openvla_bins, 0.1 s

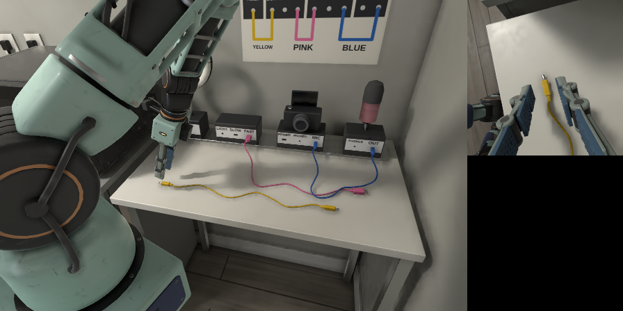R -197 34 801, -28 73 62, 26 -57 78, 34. Camera 539, -6 -82 -57

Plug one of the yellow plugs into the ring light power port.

128 133 131 128 128 128 63
